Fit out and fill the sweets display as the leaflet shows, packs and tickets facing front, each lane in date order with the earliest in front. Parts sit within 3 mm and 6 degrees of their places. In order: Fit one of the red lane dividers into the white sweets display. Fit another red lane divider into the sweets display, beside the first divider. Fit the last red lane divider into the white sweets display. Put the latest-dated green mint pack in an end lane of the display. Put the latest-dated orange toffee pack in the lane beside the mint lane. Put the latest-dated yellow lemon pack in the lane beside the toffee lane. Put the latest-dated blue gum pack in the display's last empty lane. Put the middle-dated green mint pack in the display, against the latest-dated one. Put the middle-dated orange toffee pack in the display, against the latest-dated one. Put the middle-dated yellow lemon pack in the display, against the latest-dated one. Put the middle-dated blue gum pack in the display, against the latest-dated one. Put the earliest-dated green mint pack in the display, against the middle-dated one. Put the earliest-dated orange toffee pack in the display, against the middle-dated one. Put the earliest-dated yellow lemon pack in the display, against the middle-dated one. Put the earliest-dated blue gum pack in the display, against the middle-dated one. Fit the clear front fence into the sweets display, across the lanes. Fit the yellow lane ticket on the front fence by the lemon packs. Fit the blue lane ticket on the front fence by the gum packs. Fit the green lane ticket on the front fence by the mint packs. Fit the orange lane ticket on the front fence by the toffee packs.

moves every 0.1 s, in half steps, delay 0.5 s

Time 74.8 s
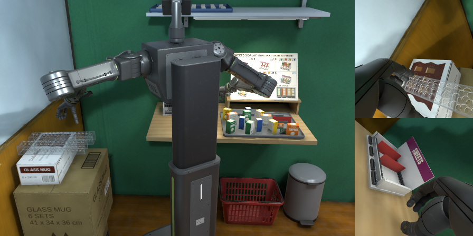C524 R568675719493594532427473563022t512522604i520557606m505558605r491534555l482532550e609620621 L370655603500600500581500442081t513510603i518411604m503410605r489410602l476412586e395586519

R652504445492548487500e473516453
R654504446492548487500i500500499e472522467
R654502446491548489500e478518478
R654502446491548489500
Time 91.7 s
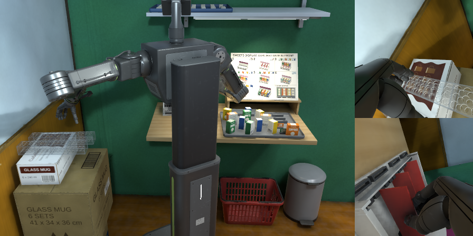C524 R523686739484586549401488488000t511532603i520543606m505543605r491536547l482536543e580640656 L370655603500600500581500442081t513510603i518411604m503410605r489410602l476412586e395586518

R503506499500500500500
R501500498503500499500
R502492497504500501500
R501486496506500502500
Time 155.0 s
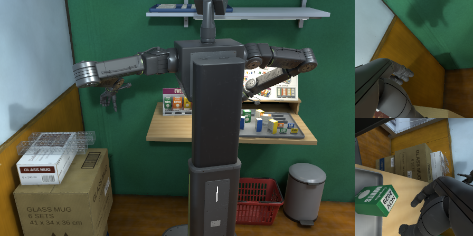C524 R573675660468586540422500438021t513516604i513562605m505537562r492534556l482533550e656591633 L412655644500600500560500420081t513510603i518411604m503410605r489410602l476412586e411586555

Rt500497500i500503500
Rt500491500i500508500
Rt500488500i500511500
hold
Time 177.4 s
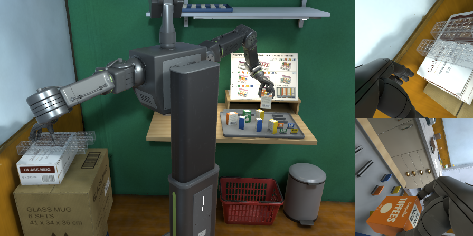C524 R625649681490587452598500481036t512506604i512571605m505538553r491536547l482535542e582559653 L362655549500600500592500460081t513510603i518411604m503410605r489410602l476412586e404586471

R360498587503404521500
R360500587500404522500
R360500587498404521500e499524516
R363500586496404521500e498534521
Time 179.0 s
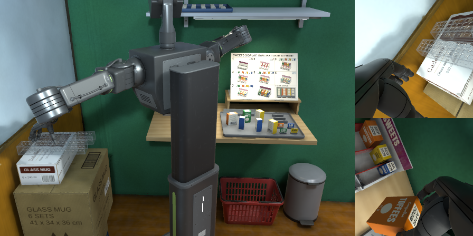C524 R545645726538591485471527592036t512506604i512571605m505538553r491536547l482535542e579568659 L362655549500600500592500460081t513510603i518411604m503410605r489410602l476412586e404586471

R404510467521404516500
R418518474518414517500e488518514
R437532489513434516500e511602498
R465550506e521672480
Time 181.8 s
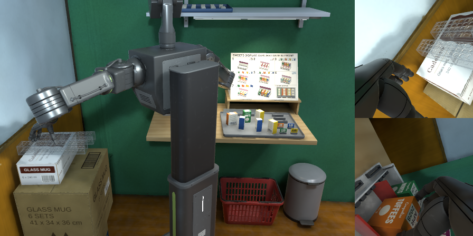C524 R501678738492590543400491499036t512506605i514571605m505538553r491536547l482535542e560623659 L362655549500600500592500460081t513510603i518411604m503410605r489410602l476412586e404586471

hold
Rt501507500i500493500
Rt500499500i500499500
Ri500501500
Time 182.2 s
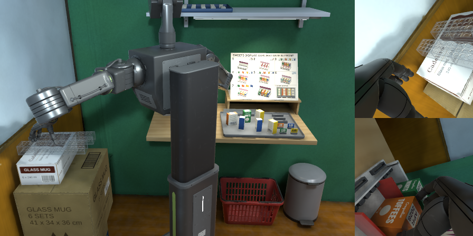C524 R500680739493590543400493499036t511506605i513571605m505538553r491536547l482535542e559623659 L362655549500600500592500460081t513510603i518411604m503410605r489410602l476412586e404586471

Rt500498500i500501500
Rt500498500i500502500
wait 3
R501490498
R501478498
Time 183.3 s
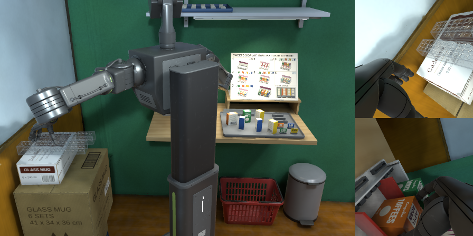C524 R501680739493590543400493499041t511503605i512575605m505538553r491536547l482535542e559623659 L362655549500600500592500460081t513510603i518411604m503410605r489410602l476412586e404586471

R627486450486532500500t501499500m500500505r500500504l500499503e603408465
R638494448484536502500i500501500m500500505r500500503l501499505e596404461
R640496449483538501500m500499504r500500502e583426447
R643498448483538501500m500499504l501500503e573464426
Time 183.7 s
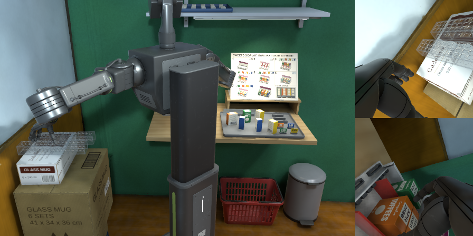C524 R503675737495590543400494502041t511503605i512575605m505538553r491536547l482535542e563621659 L362655549500600500592500460081t513510603i518411604m503410605r489410602l476412586e404586471

R648498447483540501500r500500502e566490412
R657496449484542502500l500500501e557516396
R661496449484542502500r500500502l500500501e542544386
R664498449485542504500e526562385
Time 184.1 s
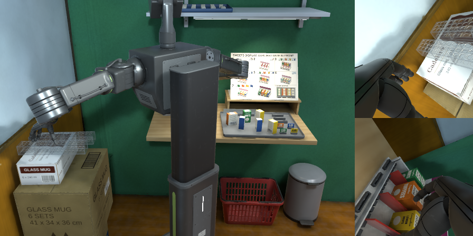C524 R526672728502594535403494522042t512502605i512576605m505537560r491535552l482533548e583605651 L362655549500600500592500460081t513510603i518411604m503410605r489410602l476412586e404586471

R664500446485542504500e515558395
R662502445485542504500e504552407
R660504444484542506500e502534425
R659504445484542506500e501524441
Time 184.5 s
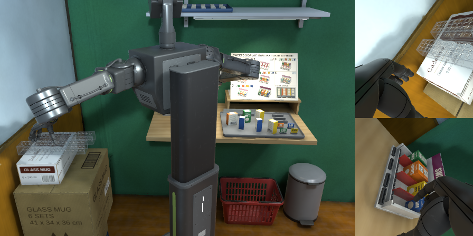C524 R550672720507596525410495543042t512502605i512576605m505536562r491534554l482533549e592607635 L362655549500600500592500460081t513510603i518411604m503410605r489410602l476412586e404586471

R659504445484542509500e498522453
R660504444486542510500
R659504442486542510500
R658504444488542511500
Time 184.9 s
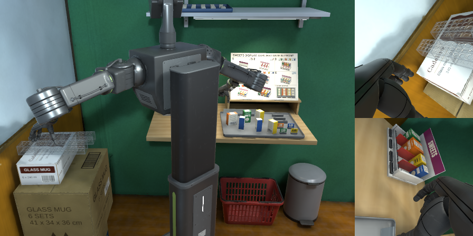C524 R572672712508598517421496561042t512502605i512576605m505536562r491534555l482533550e594614622 L362655549500600500592500460081t513510603i518411604m503410605r489410602l476412586e404586471

R643510448489538509500
R615528457492532509500
R579538468494522506500
R544530481
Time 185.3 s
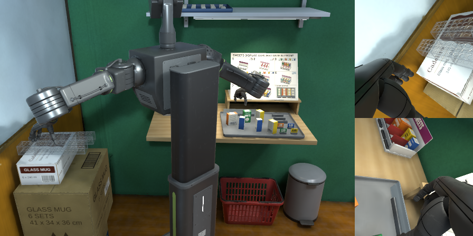C524 R601672702505600506439498579042t512502605i512576605m505536562r491534555l482533550e594618613 L362655549500600500592500460081t513510603i518411604m503410605r489410602l476412586e404586471

hold
hold
R501502498
hold
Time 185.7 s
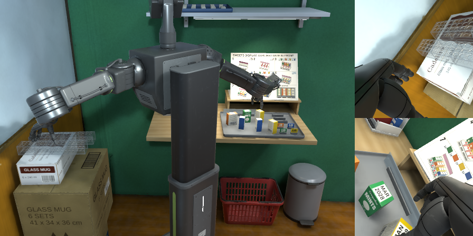C524 R621675695500600501455499589042t512502605i512576605m505536562r491534555l482533550e594617615 L362655549500600500592500460081t513510603i518411604m503410605r489410602l476412586e404586471

R500504500t500501500i500498500
R500520500t500502500
R498538499499502497500t501507500i501493500m500500498r500500499l500500499
R498536499t501500500i501500500m500501500r500499501l500500501
Rt500505500i500495500r500499500l501500500
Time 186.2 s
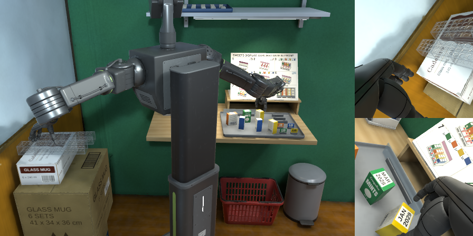C524 R623677694499600500457500590042t512502605i512576605m505536562r491534555l482533550e594617616 L362655549500600500592500460081t513510603i518411604m503410605r489410602l476412586e404586471

Rt500499500i500502500m500500501r500500501l500500501
R498502499500500500500
Rt500498500i500503500
hold
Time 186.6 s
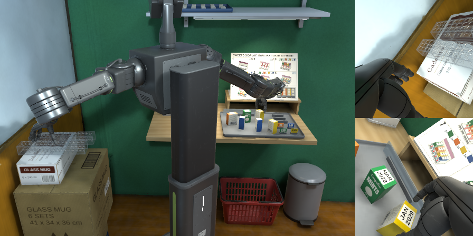C524 R623681694500600500457500590036t513505605i513572605m505536562r491534554l482533549e592619617 L362655549500600500592500460081t513510603i518411604m503410605r489410602l476412586e404586471

hold
Rt500501500i500498500
Rt500507500i500493500
R500500500t500501500i500499500
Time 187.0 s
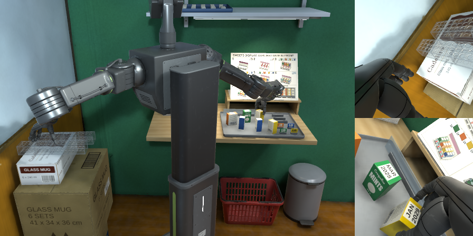C524 R623683693500600500458500591038t513505605i513574605m505537562r491534556l482533550e592619618 L362655549500600500592500460081t513510603i518411604m503410605r489410602l476412586e404586471

Rt500506500i500495500m500500499r500500499l501500499
Rt500502500m499500500r500499500l501500500
Rt500503500i500496500r500499500
Rt500503500i500495500r500500501
Rt500504500
Rt500504500i500499500m501500500
Ri500495499r500500499l500500499
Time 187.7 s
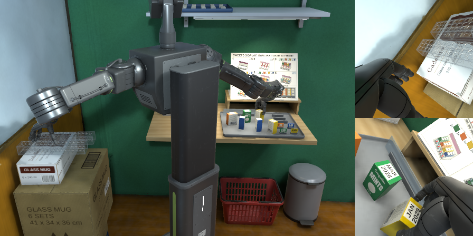C524 R623683693500600500458500591030t513510605i513568606m505537562r491534555l482533550e592620618 L362655549500600500592500460081t513510603i518411604m503410605r489410602l476412586e404586471

Rt500509499i500490499m501500498r500500497l500500498
Rt500512498i501485498m500500497
Rt501513498l501500498
Rt501515497i502485497m500500497r500500498l501500498
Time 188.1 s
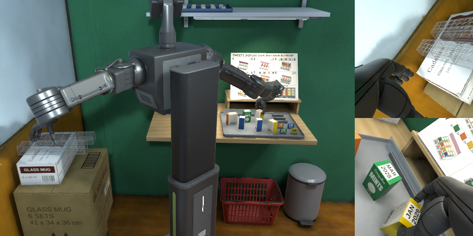C524 R623683694500600500458500591027t513512605i513566606m505537562r492534556l482533550e592619618 L362655549500600500592500460081t513510603i518411604m503410605r489410602l476412586e404586471

Ri502486497m500500497r500500498
Rt501513498i502487498r500500498l500500498
Ri501488498m500500497r500500498l500500498
Ri501487498r500500498
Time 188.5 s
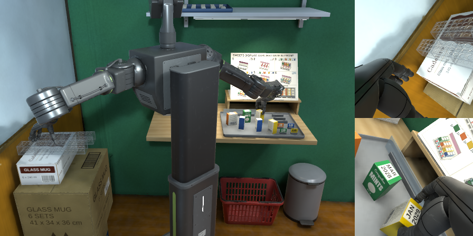C524 R623683693500600500458500591025t513513605i512564606m505537559r492534553l483533548e592620618 L362655549500600500592500460081t513510603i518411604m503410605r489410602l476412586e404586471

Rt501514498i501486497m500500498r500500498l500500498
Rm500500498r500501498
R500496500
R500480500
R498460499m500501499r500501499l500501499
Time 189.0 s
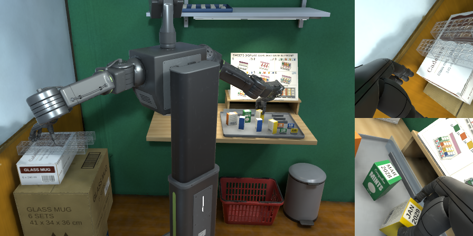C524 R623683693500600500458500591025t513513604i513564606m505537556r492533550l482533546e592620618 L362655549500600500592500460081t513510603i518411604m503410605r489410602l476412586e404586471

R496428499
R489404502503500499500
R470398509517502497500r500501499l500501499e509494439
R448408513537508491500e492526415
R423434518563512485500
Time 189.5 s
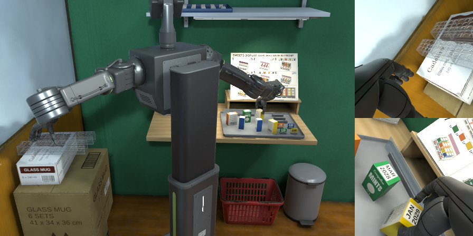C524 R623680694500600500458500591025t513513604i513564605m505537554r492534548l482533544e593619617 L362655549500600500592500460081t513510603i518411604m503410605r489410602l476412586e404586471

R402460524581516480500
R380482528593518476500
R362494533593520473500
R368498532565528478500
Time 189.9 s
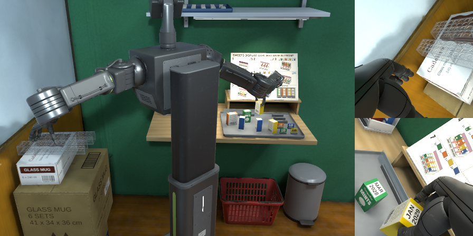C524 R620666695503600507459494591026t513513604i513564605m505538553r492535547l482535543e595617608 L362655549500600500592500460081t513510603i518411604m503410605r489410602l476412586e404586471

R386498530534538489500
R407494527507546500500
R406496529492560509500
R391498530479576517500e239574621
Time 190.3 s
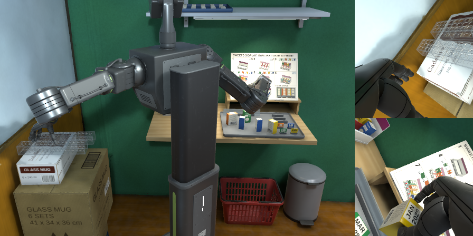C524 R606661700516588545464463586026t513513604i513564605m505538553r492536547l482535543e586629594 L362655549500600500592500460081t513510603i518411604m503410605r489410602l476412586e404586471

R371498532473590526500e234534635
R358496533472596532500e266494630
R352492534476600537500e316468617
R352488534482600538500e368456607
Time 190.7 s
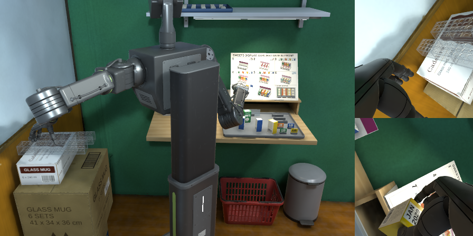C524 R586660706535577554482450584026t513513604i513564605m505538553r492536547l482535543e553653595 L362655549500600500592500460081t513510603i518411604m503410605r489410602l476412586e404586471

R355488533489600538500e411452601
R361488532494600537500e398432603
R365490530499600538500e363398601
R360492529504598541500e339360594
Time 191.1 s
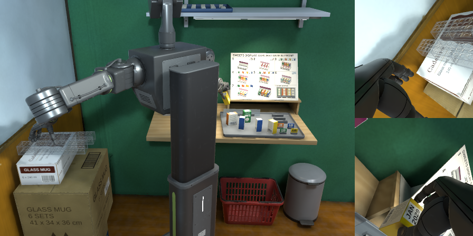C524 R565662711539589522534464587026t513513605i513564605m505538553r492536547l482535543e515656616 L362656549500600500592500460081t513510603i518411604m503410605r489410602l476412586e404586471

R367498529508590539500e358348583
R383508530509580533500e397358571
R411526537509558523500e449396562
R436544549506534513500e495442554
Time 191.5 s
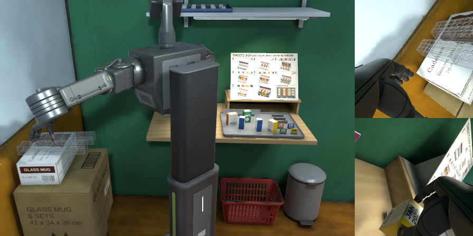C524 R542661715523597500582481555026t513513604i513564605m505538553r492536547l482535543e497646632 L362655549500600500592500460081t513510603i518411604m503410605r489410602l476412586e404586471

R461546544
R483532529
hold
hold
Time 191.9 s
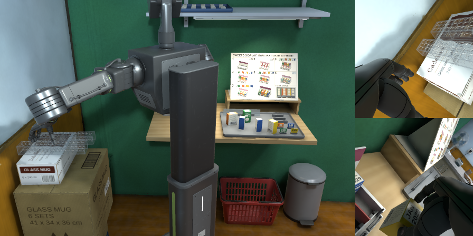C524 R522662720503600499599497510026t513513605i513564605m505538553r492536547l482535543e478624645 L361656549500600500592500460081t513510603i518411604m503410605r489410602l476412586e404586471

R501500498
hold
hold
hold
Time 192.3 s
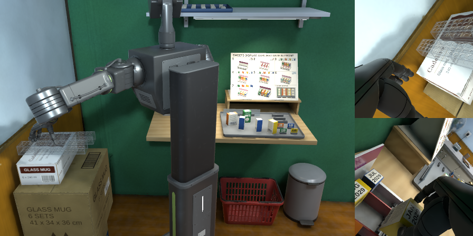C524 R517668726501600500600499504026t513513604i513564605m505538553r492536547l482535543e480621650 L362655549500600500592500460081t513510603i518411604m503410605r489410602l476412586e404586471

R504500501
R504500501
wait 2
R510506521498500513500
R516512542496500524500
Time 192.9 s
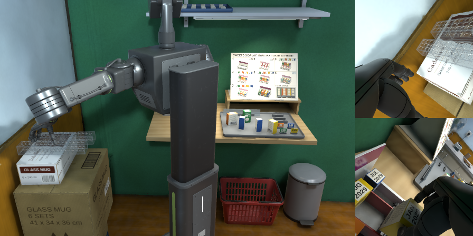C524 R516668726501600500600499504026t513513605i513564605m505538553r492536547l482535543e480621650 L362656549500600500592500460081t513510603i518411604m503410605r489410602l476412586e404586471

R515522560496502524500e552462570
R510532567e559456573
R503544557500500507500e560464564
R497550544
R497546527
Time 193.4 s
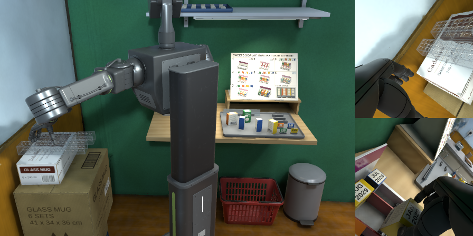C524 R517669728497600499600503504026t513513604i513564605m505538553r492536547l482535543e481621651 L362656549500600500592500460081t513510603i518411604m503410605r489410602l476412586e404586471

R498536513501500498500
R499522504502500497500
hold
R501504498
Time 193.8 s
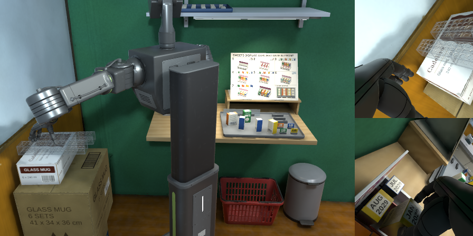C524 R518676739489599497599511503026t513513605i513564605m505538553r492536547l482535543e492614664 L362655549500600500592500460081t513510603i518411604m503410605r489410602l476412586e404586471

hold
hold
hold
Rt500508499i500493499
